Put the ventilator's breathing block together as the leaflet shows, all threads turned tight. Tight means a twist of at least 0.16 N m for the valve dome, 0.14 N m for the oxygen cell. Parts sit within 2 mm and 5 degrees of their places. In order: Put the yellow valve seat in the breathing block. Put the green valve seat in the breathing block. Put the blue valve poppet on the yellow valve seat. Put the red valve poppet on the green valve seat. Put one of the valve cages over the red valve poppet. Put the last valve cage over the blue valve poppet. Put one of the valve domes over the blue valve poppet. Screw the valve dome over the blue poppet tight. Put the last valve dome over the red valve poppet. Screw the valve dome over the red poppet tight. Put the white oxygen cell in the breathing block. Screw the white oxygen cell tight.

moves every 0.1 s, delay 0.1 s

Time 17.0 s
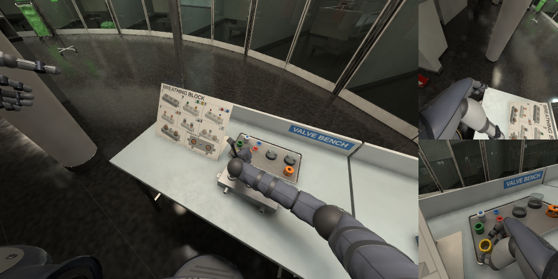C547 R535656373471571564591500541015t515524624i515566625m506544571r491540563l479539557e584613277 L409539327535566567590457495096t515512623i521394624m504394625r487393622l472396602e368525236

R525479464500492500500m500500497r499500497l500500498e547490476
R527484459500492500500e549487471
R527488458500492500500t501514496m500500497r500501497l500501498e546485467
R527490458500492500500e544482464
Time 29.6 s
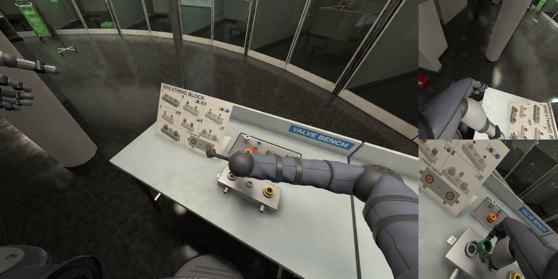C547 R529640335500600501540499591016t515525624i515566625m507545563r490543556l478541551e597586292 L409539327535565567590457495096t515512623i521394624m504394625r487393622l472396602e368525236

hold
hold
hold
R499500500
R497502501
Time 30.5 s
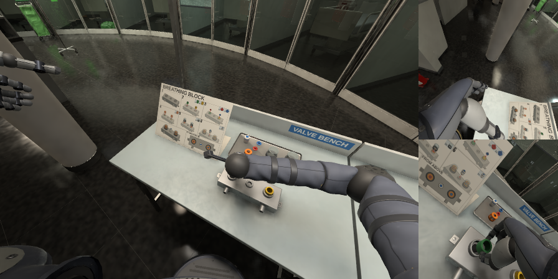C547 R527642335500600500541500591015t515525624i515566625m507545563r490543556l478541551e595587292 L409539327535566567590457495096t515512623i521394624m504394625r487393622l472396602e368525236

R497503501
R498504501
R499504501
R500505500
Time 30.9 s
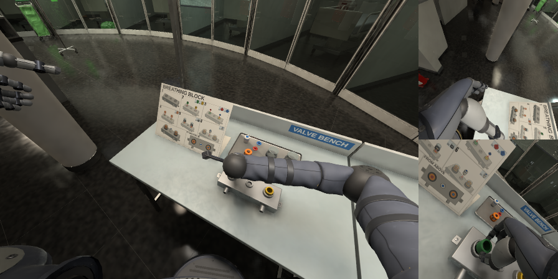C547 R526643336500600500541500591015t515525624i515566625m507545563r490543556l478541551e594588293 L409539327535566567590457495096t515512623i521394624m504394625r487393622l472396602e368525236

R500505499
R500505499
R500505500
R500505500
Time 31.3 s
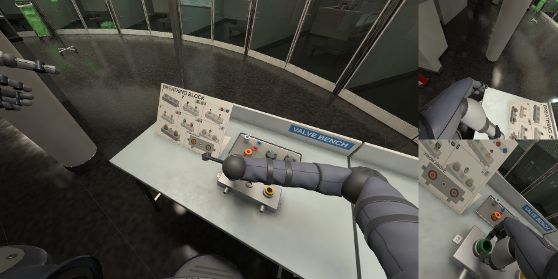C547 R526646336500600500541500591015t515525624i515566625m507545563r490543556l478541551e593589292 L409539327535566567590457495096t515512623i521394624m504394625r487393622l472396602e368525236

R500505500
R500505500
R500503500
hold
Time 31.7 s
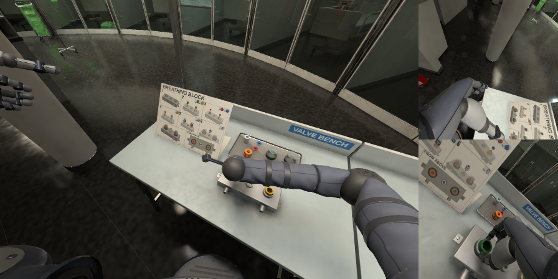C547 R526647336500600500541500591016t515525625i515566625m507545563r490543556l478541551e593590292 L409539327535566567590457495096t515512623i521394624m504394625r487393622l472396602e368525236

hold
R500500500500500500500
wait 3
Rt500512497i502488497
R500501500t500505499i501495499
R500502500t500499500i500501500
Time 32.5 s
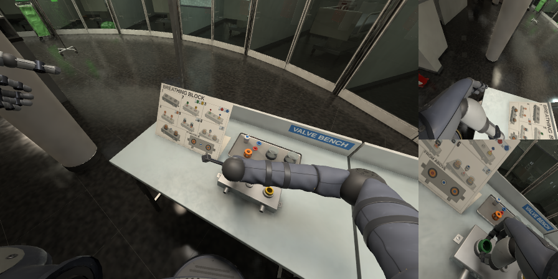C547 R526647336500600501541499591016t515525625i515566625m507545563r490543556l478541551e593590292 L409539327535565567590457495096t515512623i521394624m504394625r487393622l472396602e368525236

R500502499499500500500t500498500i500502500
Rt501498500i500504500
Rt500496500i500504500
R500502500t500492500i500511500m500499504r500498504l500499501
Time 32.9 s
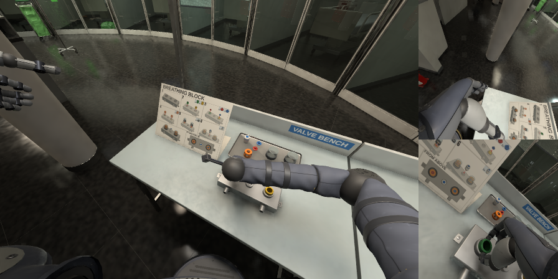C547 R526648336500600500541500591020t515522625i515568625m507545563r490543556l478541551e593590292 L409539327535566567590457495096t515512623i521394624m504394625r487393622l472396602e368525236

Rt500493500i500512500m500498507l501498505
Rt500497500i500510500m500499509r500498507
Ri500502500
Ri500498500m499501504r500499504l500500502
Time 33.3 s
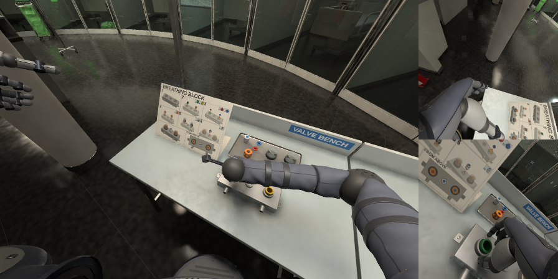C547 R526648336500600500541500591031t515515625i515580625m507543571r490541561l479539556e593590292 L409539327535566567590457495096t515512623i521394624m504394625r487393622l472396602e368525236

Rm499500503r500499503l500500502
Ri500498500r500500502
R501499500m500500501r500500502l500500502
R501498500
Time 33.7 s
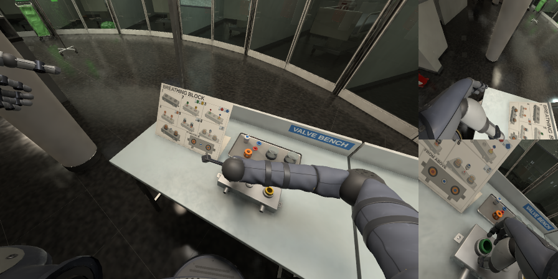C547 R526648336500600500541500591029t515516625i515578625m506543574r490540565l479539558e593590292 L409539327535566567590457495096t515512623i521394624m504394625r487393622l472396602e368525236

R502491501501500502500
R505482504502500503500l501500501
R515481513504501507500
R527485523505502511500
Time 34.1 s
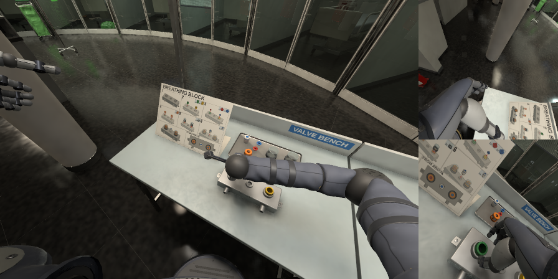C547 R527643338496600502541500591029t515516625i515577625m506543574r490540566l479539559e595589291 L409539327535566567590457495096t515512623i521394624m504394625r487393622l472396602e368525236

R536492529506502512500e537489478
R540498532506502512500e533490477
R540501534506502512500e528494477
R539502533507502512500e523496478
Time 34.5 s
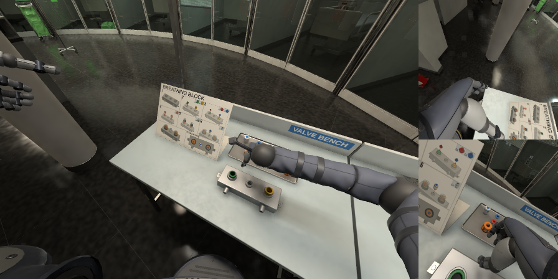C547 R542640351479597511544500590029t515516625i515577625m506543574r491540566l479539559e609585283 L409539327535565567590457495096t515512623i521394624m504394625r487393622l472396602e367525236

R539501533507502513500
R539502534507502513500
R540503534506502512500
R539503534506502511500
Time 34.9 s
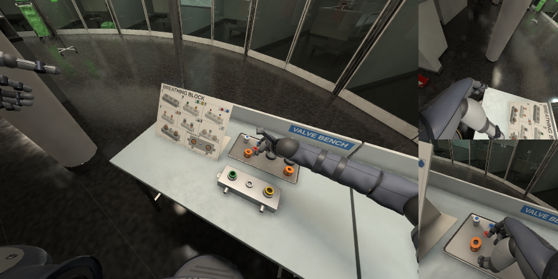C547 R558641366462590521547500588029t515516625i515577625m506543574r491540566l479539559e617583275 L409539327535565567590457495096t515512623i521394624m504394625r487393622l472396602e367525236

R536505532506502511500
R532509530506502511500e498500503
R522512522505501509500
R511512514504501506500
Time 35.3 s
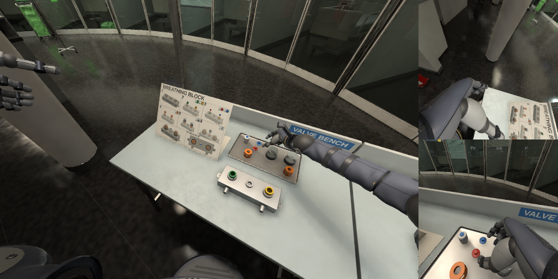C547 R573643380448580529549500587029t515516625i515577625m506543574r491540566l479539559e618583274 L409539327535565567590457495096t515512623i521394624m504394625r487393622l472396602e367525236

R503509506502501503500
hold
hold
hold
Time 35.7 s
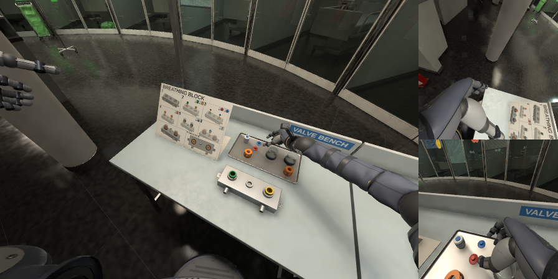C547 R574646383445577531550500587029t515516625i515577625m506543574r491540566l479539559e617585275 L409539327535566567590457495096t515512623i521394624m504394625r487393622l472396602e368525236

hold
R497509510t500503500i500497500
R494517520t500511500i500489500
R492523524t500503500i500497500
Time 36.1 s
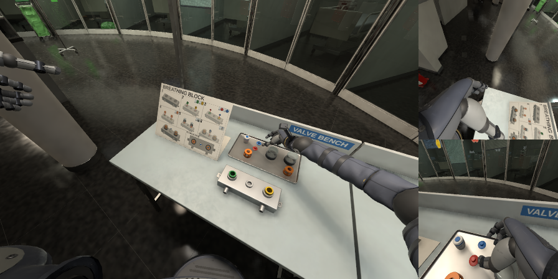C547 R573648386445577531549500587028t515517625i515576625m506543574r491540566l479539559e615586277 L409539327535565567590457495096t515512623i521394624m504394625r487393622l472396602e367525236

R494524522t501508499i501492499m500500498r500500498l500500499
R496521514t500505500i500494500m500500501r499500500l499500500
R499516505t500504500i500495500m500500501
R501510500t500503500i500497500m500500501r500500501l500500501
